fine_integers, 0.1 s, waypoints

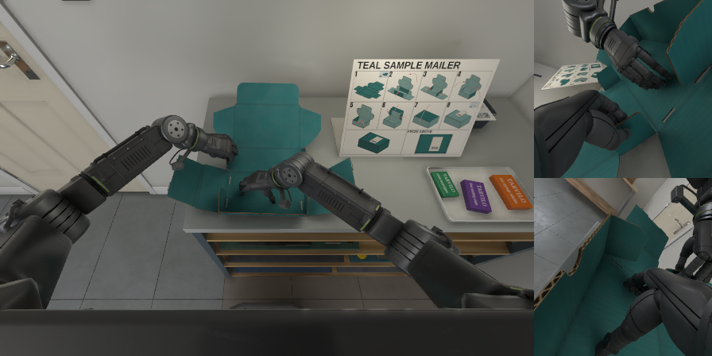R 460 28 12, 1 3 -100, 28 96 3, 81, tips 14 -11 103, 18 90 104, 3 90 104, -10 90 102, -24 87 86. L 565 124 70, 34 -8 -94, 6 100 -7, 0, tips 11 -37 102, 18 -47 104, 4 -48 104, -10 -48 102, -23 -47 92. Base. Head 0 57. Camera 122 0 647, 54 0 -84, 0 -100 0
46002,2816,1220,4472,30999,443,8060,1360,-1109,10297,1795,8970,10381,256,8986,10438,-1048,8995,10189,-2367,8711,8619,56523,12434,6994,674,27913,-1069,0,1106,-3746,10185,1830,-4736,10431,358,-4817,10391,-1047,-4831,10212,-2323,-4732,9181,0,0,0,-14,10002

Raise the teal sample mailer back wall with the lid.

46001,2416,220,4655,31080,65,6736,1806,15,10627,1793,9013,10404,212,7002,10761,-1036,8939,10189,-2386,8812,8530,53023,12439,5994,776,26944,-1101,85,1725,-5845,9083,1691,-3449,9858,348,-4221,10192,-1017,-4567,10126,-2306,-4564,9147,-14,-14,-7,103,9971
